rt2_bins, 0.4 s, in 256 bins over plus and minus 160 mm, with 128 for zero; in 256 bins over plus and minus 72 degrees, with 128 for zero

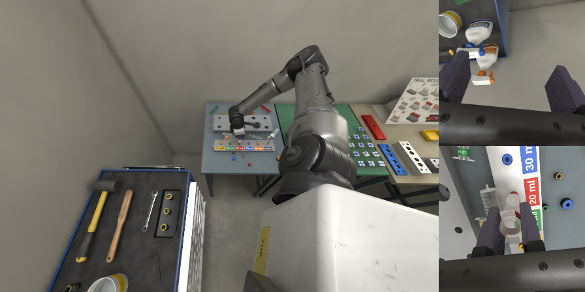R 221 -566 119, -25 -8 -97, -32 95 0, 22. L 338 487 578, 0 0 -100, 0 100 0, 94. Base. Head -71 60. Camera 182 -64 824, 16 -48 -86, -95 -32 0

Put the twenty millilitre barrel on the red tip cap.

0 127 129 117 128 128 128 219 128 128 128 128 128 128 0 128 128 128 128 128
